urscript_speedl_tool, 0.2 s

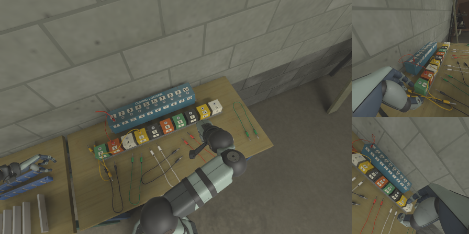R 57 681 268, 0 100 0, -27 0 96, 15, tips 13 20 104, 12 59 106, 5 36 62, -8 34 55. L -635 834 197, 61 79 -11, -17 -1 -99, 16, tips 13 -19 104, 12 -59 105, 6 -37 62, -8 -33 55. Base. Camera 1915, -6 89 46, 100 6 0

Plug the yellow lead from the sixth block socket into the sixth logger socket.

speedl(in_tool([-0.002, 0.000, 0.001, 0.00, 0.00, 0.00]), a=5) # right
rq_move(207) # right
set_thumb([0.000, 0.000, 0.000]) # right
set_index([0.000, 0.000, 0.000]) # right
set_middle([0.000, 0.000, 0.000]) # right
set_ring([0.000, 0.000, 0.000]) # right
speedl(in_tool([0.002, 0.000, 0.000, 0.00, 0.00, 0.00]), a=5) # left
rq_move(204) # left
set_thumb([0.000, 0.000, 0.000]) # left
set_index([0.000, 0.000, 0.000]) # left
set_middle([0.000, 0.000, 0.000]) # left
set_ring([0.000, 0.000, 0.000]) # left
set_base([-0.004, 0.004, -0.54])
